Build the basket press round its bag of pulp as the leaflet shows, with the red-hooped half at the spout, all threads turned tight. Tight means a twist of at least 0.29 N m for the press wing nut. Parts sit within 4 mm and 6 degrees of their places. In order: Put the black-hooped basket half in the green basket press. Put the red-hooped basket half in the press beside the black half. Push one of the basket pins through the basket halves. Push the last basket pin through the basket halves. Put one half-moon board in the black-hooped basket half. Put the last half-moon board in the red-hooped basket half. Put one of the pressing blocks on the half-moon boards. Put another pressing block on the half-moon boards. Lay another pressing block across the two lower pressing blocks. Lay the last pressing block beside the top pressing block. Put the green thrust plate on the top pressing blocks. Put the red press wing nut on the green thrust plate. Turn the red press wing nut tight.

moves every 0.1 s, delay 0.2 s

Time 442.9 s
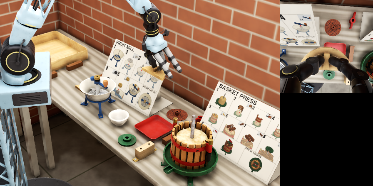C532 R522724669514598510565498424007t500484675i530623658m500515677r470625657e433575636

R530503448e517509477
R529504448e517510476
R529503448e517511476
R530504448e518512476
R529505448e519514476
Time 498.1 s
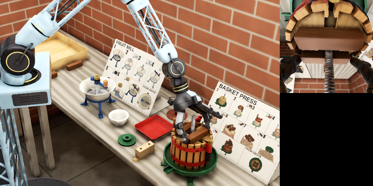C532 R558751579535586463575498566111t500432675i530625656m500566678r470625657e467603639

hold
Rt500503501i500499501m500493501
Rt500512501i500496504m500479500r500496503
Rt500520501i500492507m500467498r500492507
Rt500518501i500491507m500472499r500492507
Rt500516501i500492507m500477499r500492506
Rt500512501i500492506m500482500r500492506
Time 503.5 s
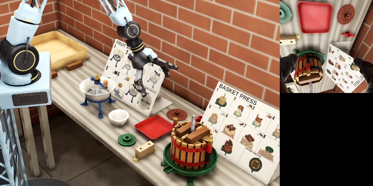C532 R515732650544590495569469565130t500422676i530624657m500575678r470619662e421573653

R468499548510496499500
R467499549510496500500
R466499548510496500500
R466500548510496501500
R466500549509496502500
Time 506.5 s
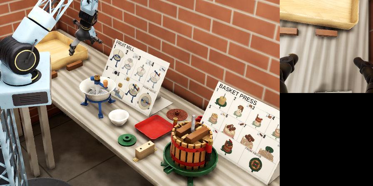C532 R413757791474588540572490569130t500422676i530624657m500575678r470619662e444607690

R475534539501500507500
R477535537502500506500
R482533530502500505500
R485530523503500504500
R492525513
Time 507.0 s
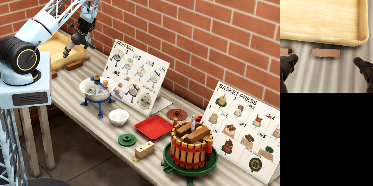C532 R401773810464585539572498570130t500422676i530624657m500575678r470619662e448630707

R497519505
R500510501
R500504499
hold
hold
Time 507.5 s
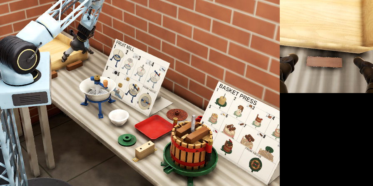C532 R398781814463583541572498569130t500422676i530624657m500575678r470619662e449639711

hold
R500504499
R499509498501499500500
R499514498
R500514499
R500515499
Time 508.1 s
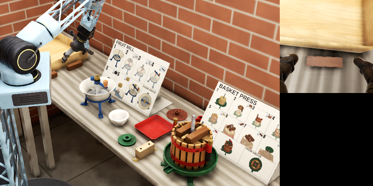C532 R398784813463583542571497570130t500422676i530624657m500575678r470619662e450641711

R500515499
R500514499
R500514500
R500513500
R500512500
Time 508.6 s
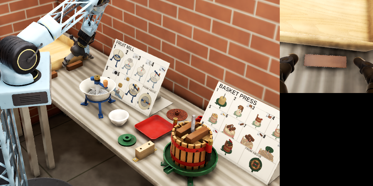C532 R398791813462583541571497570130t500422676i530624657m500575678r470619662e451648713

R500507499
hold
hold
R500500500
hold
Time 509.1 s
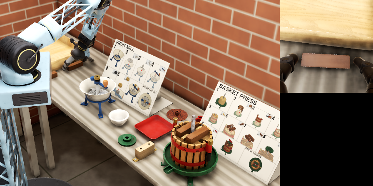C532 R398795813462583542571497570130t500422676i530624657m500575678r470619662e452650714

Rt500509501i500502498m500486502r500505496
hold
Rm500486502r500505496
Rt500506500m500486501r500505496
Rt500505499m500488500r500504496
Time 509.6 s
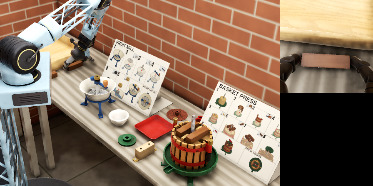C532 R398795813462583542571497570110t500429677i530626655m500563680r470622659e452650714

Rt500505499m500486500
Rt500506499m500486500r500504496
Rt500509500m500486500
Rt500513501
Rt500518501
Rt500522502
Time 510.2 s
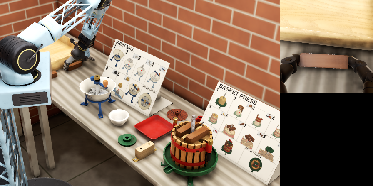C532 R398795813462583542571497570105t500430675i530626655m500558680r470625656e452650714

hold
hold
R500489500
R501478499
R502468493500502500500
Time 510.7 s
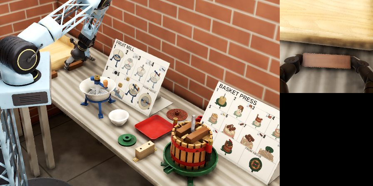C532 R398795813462583542571497570104t500437677i530626655m500564680r470626656e452650714

R505466486500504500500
R509463476500506500500
R513461467500508501500
R516460460499509501500
R517462458499509500500
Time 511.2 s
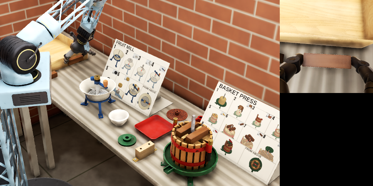C532 R401779806465583544576497565104t500437677i530626655m500565680r470626656e452631704

R518465456500509500500
R519468454500509500500
R522469453499509501500
R522471454499508500500
R523473454500508500500
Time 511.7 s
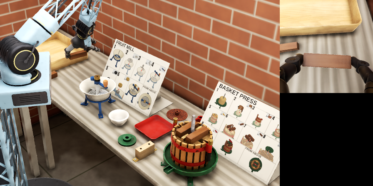C532 R410761785473583550586497551104t500437677i530626655m500565680r470626656e454610683

R525474453500508500500
R527476453500508501500
R529478455499508501500
R532481456499509501500
R533482457500509500500
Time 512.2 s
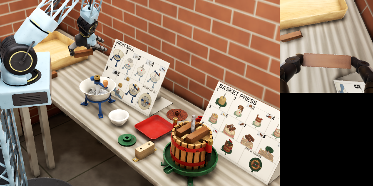C532 R422748761481583553592497538104t500437677i530626655m500565680r470626656e455596657

R533484458500508500500
R533486460500508500500
R533488461500508501500
R533489461500508501500
R535489460500508500500
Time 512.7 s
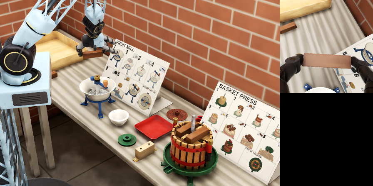C532 R439740740489583555597497523104t500437677i530626655m500565680r470626656e454589632

R536490459500508500500
R536491458500509500500
R538492457500509500500
R538492457500509500500
R538493457500509500500
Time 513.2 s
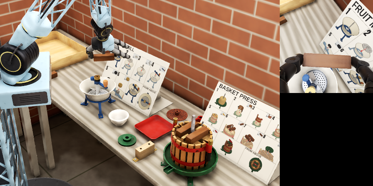C532 R457735719497583556600497509104t500437677i530626655m500565680r470626656e450586608

R539493457500509500500
R539494456500509500500
R538494456500509500500e487503462
R538495456500509500500e487503465
R538495456499509500500e486503469
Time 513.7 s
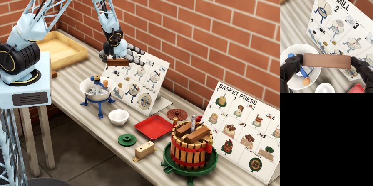C532 R474731700505582556600497495104t500437677i530626655m500565680r470626656e444586591

R538495456499509500500e485503472
R537495456500509500500e486503474
R538496455500509500500e487503477
R538497455500509500500e489504479
R538497455499509499500e490504481
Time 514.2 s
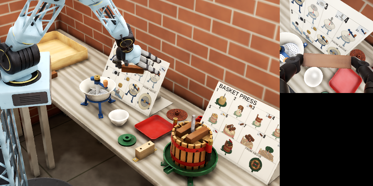C532 R495729675514582555598498478104t500437677i530626655m500565680r470626656e436589572

R537496455499510499500
R536496455500510500500
R537497455500510500500
R537498455500509500500
R537498455499509499500
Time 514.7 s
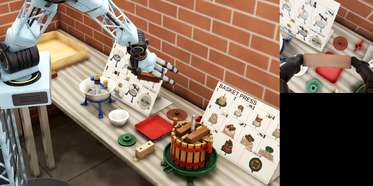C532 R514727652523583552593498463104t500437677i530626655m500565680r470626656e432592562

R536499455499509499500
R536499454499510499500
R536500454500510500500
R536501454500510500500
R536503454500510500500
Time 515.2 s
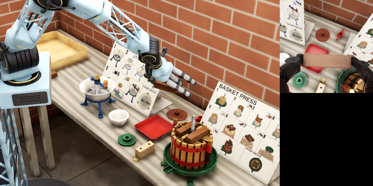C532 R532726629531583547586497448104t500437677i530626655m500565680r470626656e432595557

R535504454499510499500
R534506454499511499500e508513491
R533509455499511499500e509514491
R531513456500511500500
R527516461500510500500
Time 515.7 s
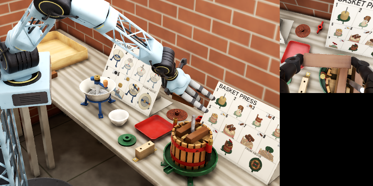C532 R550728606538583541575498434104t500437677i530626655m500565680r470626656e436602552

R520517469499508499500
R513517480499505499500
R506517490499503499500
R502514497
R499507500
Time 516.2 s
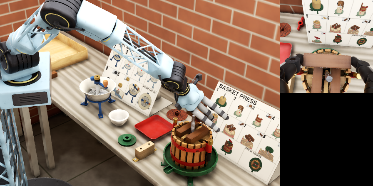C532 R561737589543583536566498425104t500437677i530626655m500565680r470626656e441609549

hold
hold
hold
R496504498
R494508497
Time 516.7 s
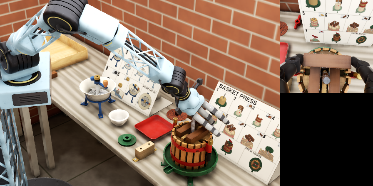C532 R561739589544583535566497425104t500437677i530626655m500565680r470626656e442610549

R494512497501500500500
R498512499
R500510500
R500507501
hold
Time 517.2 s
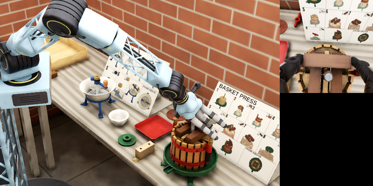C532 R559744588544582536566498425104t500437677i530626655m500565680r470626656e442613546

hold
R500503500
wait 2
Rt500496499m500507500
Rt500494497m500509499
Rt500492497m500510499
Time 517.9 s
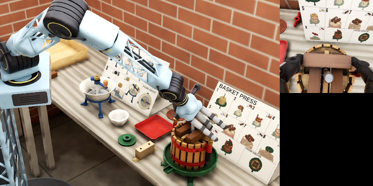C532 R559745588544582536566497425105t500437677i530626655m500566680r470626656e442613546

Rt500495498m500508499
Rt500500501m500501499
Rt500503502m500498500
hold
Rt500503501m500499500
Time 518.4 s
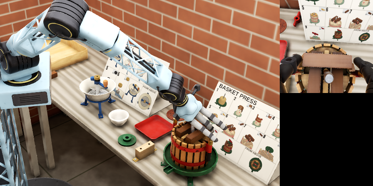C532 R559746588544582536566498425119t500432675i530626655m500575679r470626656e443614546

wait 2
R500499500t500493500i500498502m500498500r500498501
R500497500t500495500
Rt500494500m500498500r500500499
R500498500r500505496
Rr500505496
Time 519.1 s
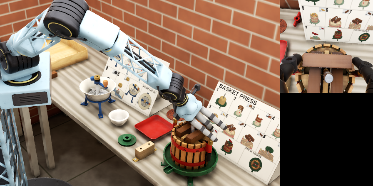C532 R559745588544582536566498425118t500430676i530625657m500571679r470620661e442613546

Rr500505496
Rr500500499
hold
hold
R500489501t500495500m500504500
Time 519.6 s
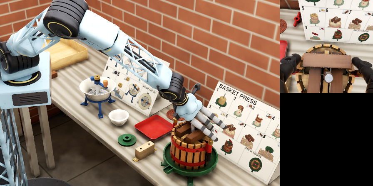C532 R559745588544582536566498425119t500429676i530624657m500571678r470624657e442613546

R499480503500499500500t500494500m500505500r500501500
R495474509500497499500r500500501
R489478516499494499500r500500501
R482480527499491499500
R476481537499489499500
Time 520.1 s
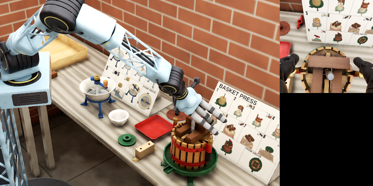C532 R557736591543582537569497427129t500423676i530624657m500575679r470625657e439608548

R471484545500488499500
R469488547500488498500
R467493549500489498500
R466495549500489498500e492493502
R466498549501489499500e495495502
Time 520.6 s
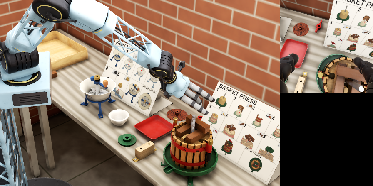C532 R543729613538581543581493442129t500423676i530624657m500576679r470623658e433600552

R466499547501489499500e498496503
R466501548501490498500e500495506
R465501549500490498500e502496507
R465503548501490498500e504497509
R465503547501490499500e506496510
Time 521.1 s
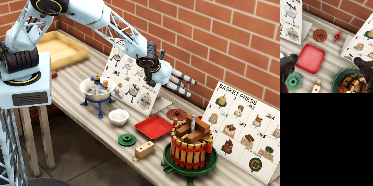C532 R528729635534580549589490455129t500423676i530624657m500576679r470623658e432597554

R464504547501491499500e508497512
R464503548500491499500e510496514
R464504547500491499500e511497516
R464504547501490499500e513497519
R464504547501490499500e514497521
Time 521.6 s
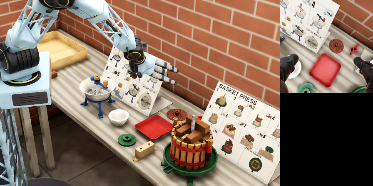C532 R508731661527580554595487472129t500423676i530624657m500576679r470623658e436594563

R464504546500491499500
R463504546500491500500
R463504546500491500500
R462505545501491500500
R461506545500491500500
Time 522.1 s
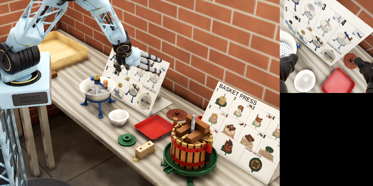C532 R490733685519579558598486487129t500423676i530624657m500576679r470623658e443591577

R461506544500491500500
R461505544500491500500
R460506543500491500500
R460506542500491500500
R459507541499491500500
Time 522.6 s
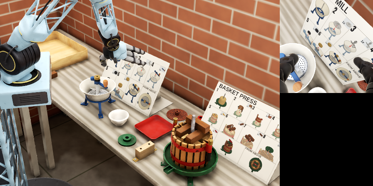C532 R470736707510579560599486502129t500423676i530624657m500576679r470623658e451590596

R459507539499491501500
R457508538499492501500
R456509537499492501500e509505546
R455510536498491500500e509507546
R456511533498491500500e507508547
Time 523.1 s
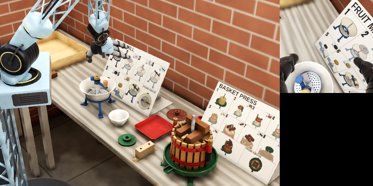C532 R449740727500580560598487517129t500423676i530624657m500576679r470623658e455590620

R456512532498491501500e503507550
R455513531499492501500e499507552
R455514530498492501500e496508553
R454515529498491501500e493508553
R454515528497491501500e490509553
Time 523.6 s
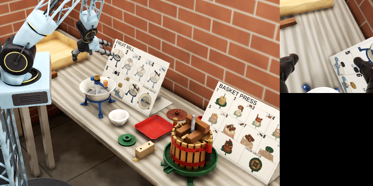C532 R427747744491582557594489532129t500423676i530624657m500576679r470623658e457594645

R454516527497491501500e487510553
R454516527497492500500e485510553
R453517527498491500500e482511553
R454518527497491500500e478512552
R454519526497491501500e475513550
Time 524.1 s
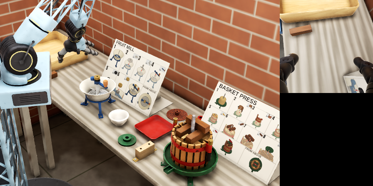C532 R403755758482584551588492546129t500423676i530624657m500576679r470623658e451599672

R454520526497491501500e473514550
R454522525497490500500e471516550
R454524526496490500500e468518549
R455528524496489500500
R460529522497490499500
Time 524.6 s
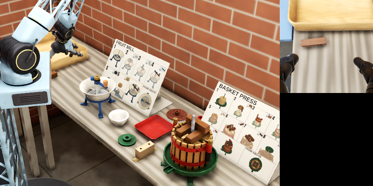C532 R380766771473587542579496561129t500423676i530624657m500576679r470623658e437607697

R468527517498491499500
R477524512499493499500
R488520507499496500500
R495515503
R499508500
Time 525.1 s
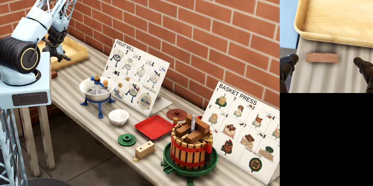C532 R365779779468588534570498571129t500423676i530624657m500576679r470623658e426618714

hold
hold
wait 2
R499508498
R497518496501499500500
R497526495
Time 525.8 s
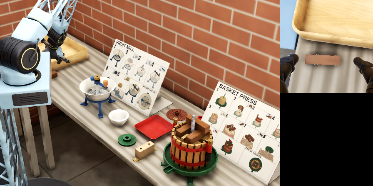C532 R365781779468588534570498571129t500423676i530624657m500576679r470623658e427620715

R498527497
R498523498
R499518500
R500510500
hold
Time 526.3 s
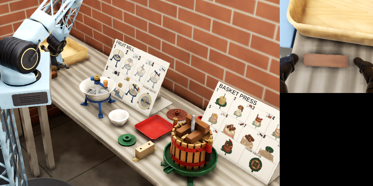C532 R364793778467588534569498572130t500423676i530624657m500576679r470623658e431632720

hold
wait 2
Rt500507500i500502498m500494500r500504496
Rm500486502
Rt500507500m500486502r500504496
Rt500507500m500486502r500504496
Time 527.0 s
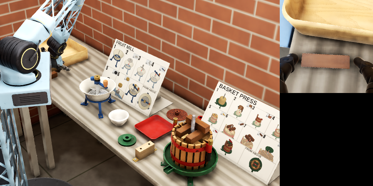C532 R364795778468588534569498572124t500425676i530625656m500573679r470624658e432633721

Rt500507500m500488501r500504496
Rt500506500m500489500
Rt500507499m500486500
Rt500508499
Rt500510500
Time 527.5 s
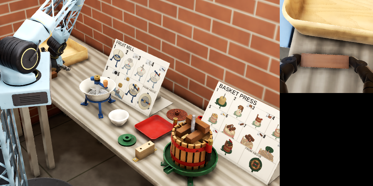C532 R364795778467588534569498572105t500431675i530626655m500560680r470625656e432633721

Rt500514500
Rt500518501
Rt500521501
hold
hold
hold
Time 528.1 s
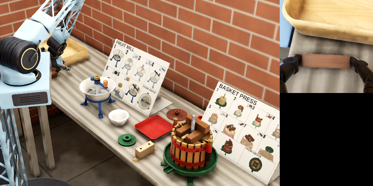C532 R364795778468588534569498572104t500436676i530626655m500564680r470626656e432633721

R500500499
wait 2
R500489499
R501478499
R506469496500502500500
R513468492500505500500
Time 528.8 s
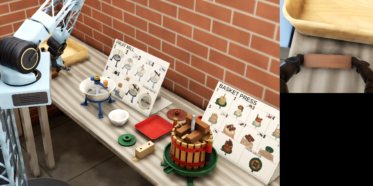C532 R364793778468588534569498572104t500438676i530626655m500566680r470626656e431629719

R523465488500508500500
R531463483500509500500
R538464479500510500500
R541466477499510500500
R542468476499510500500
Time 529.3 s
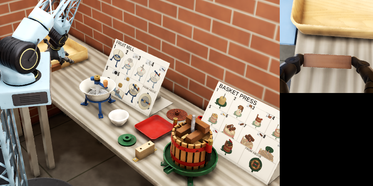C532 R374776772472588538577497564104t500438676i530626655m500566680r470626656e435612704

R543469475500509500500
R544471474500509501500
R545472474500509501500
R544473473500509500500
R544474472500509500500
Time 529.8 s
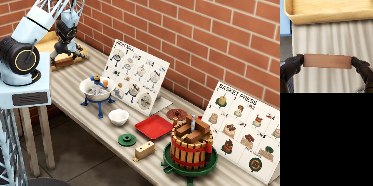C532 R396760760478588542587498549104t500438676i530626655m500566680r470626656e442597680

R544475471500509500500
R545476470499509500500
R543477469499509500500
R541478469500508500500
R540480469500508500500
